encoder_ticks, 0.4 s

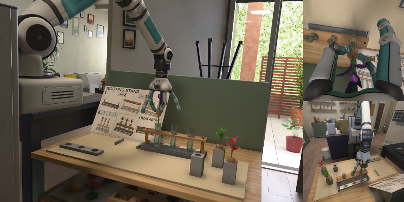R joints 9 44 87 1 50 -63, 658 -89 1069, -1 1 -100, 60 80 0, 25, tips 0 -22 146, 89 -29 145, 12 15 147, -12 17 147, -90 -29 145. Torso joints 862. Base. Camera -370 -660 1282, 85 51 -15, 52 -85 6
2148,2549,3034,2055,2615,1335,25,0,-22,146,89,-29,145,12,15,147,-12,17,147,-90,-29,145,862,0,0,2048

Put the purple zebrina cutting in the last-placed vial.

2148,2591,3031,2055,2575,1335,10,0,-14,143,89,-29,146,6,8,142,-7,11,143,-90,-29,145,862,0,0,2048
